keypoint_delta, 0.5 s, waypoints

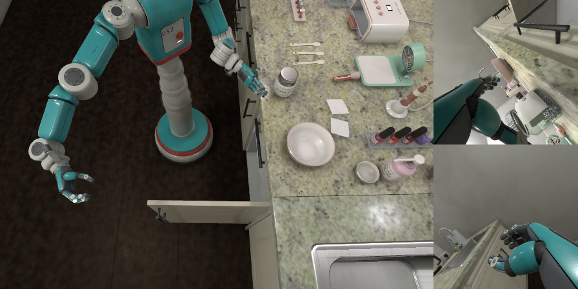R -296 605 146, 99 -4 -14, -14 4 -99, 27, tips 10 13 82, 14 49 82, 3 49 83, -8 50 80, -18 51 72. L 172 680 525, 94 33 9, -10 -1 100, 63, tips 10 22 73, 14 -84 73, 3 -84 74, -8 -84 72, -20 -80 58. Camera 1647, 3 92 40, 100 -3 0

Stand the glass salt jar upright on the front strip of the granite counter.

R500500500501499504500500495t500500500m500500500r500500500l501500500 L476487498500501499500501499t500500500i500500499m500500500r500500500l500500500
